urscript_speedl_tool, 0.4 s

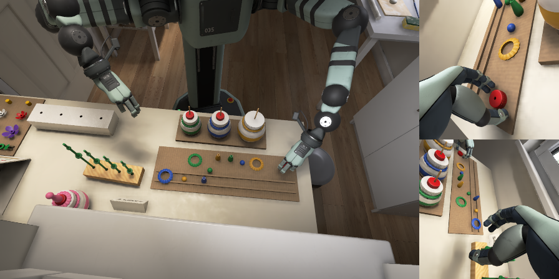R -225 519 381, 1 100 -1, 71 -1 -70, 45, tips 12 11 105, 20 68 105, 5 68 105, -8 34 55. L 285 706 282, 0 100 -1, 67 1 75, 41, tips 13 -12 104, 20 -66 105, 5 -67 105, -8 -34 56. Base. Camera 1478, 2 88 47, 100 -2 0

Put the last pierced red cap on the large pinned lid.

speedl(in_tool([0.000, 0.000, 0.000, 0.00, 0.00, 0.00]), a=5) # right
rq_move(112) # right
set_thumb([0.000, 0.000, 0.000]) # right
set_index([0.000, 0.000, 0.000]) # right
set_middle([0.000, 0.000, 0.000]) # right
set_ring([0.000, 0.000, 0.000]) # right
speedl(in_tool([0.001, 0.002, 0.008, 0.00, 0.00, 0.00]), a=5) # left
rq_move(149) # left
set_thumb([0.000, -0.016, -0.001]) # left
set_index([0.000, 0.014, -0.001]) # left
set_middle([0.000, 0.012, -0.001]) # left
set_ring([0.000, 0.000, 0.000]) # left
set_base([0.000, 0.000, 0.000])
